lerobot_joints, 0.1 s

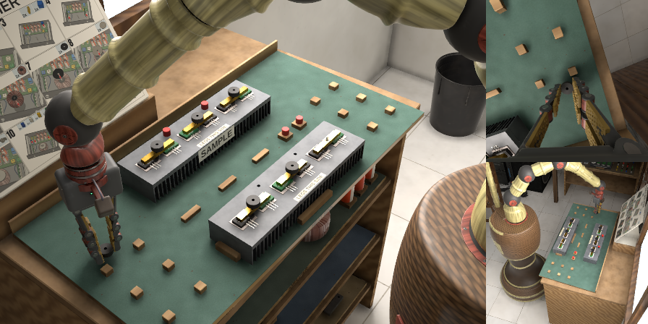R joints 24 36 27 72 0 45 52, 653 -271 47, 0 0 -100, 97 24 0, 23. Torso joints 210. Base. Camera 616 502 890, -20 -72 -67, -96 28 -2
{"j1.pos": 23.6, "j2.pos": 35.5, "j3.pos": 27.2, "j4.pos": 71.7, "j5.pos": -0.1, "j6.pos": 45.0, "j7.pos": 52.3, "grip.pos": 17, "t1.pos": 210.3, "forward.pos": 0.0, "left.pos": 0.0, "turn_left.pos": 0.0}

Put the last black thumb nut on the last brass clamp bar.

{"j1.pos": 25.0, "j2.pos": 30.7, "j3.pos": 27.9, "j4.pos": 75.7, "j5.pos": 0.1, "j6.pos": 45.2, "j7.pos": 41.3, "grip.pos": 0, "t1.pos": 210.3, "forward.pos": 0.0, "left.pos": 0.0, "turn_left.pos": 0.0}
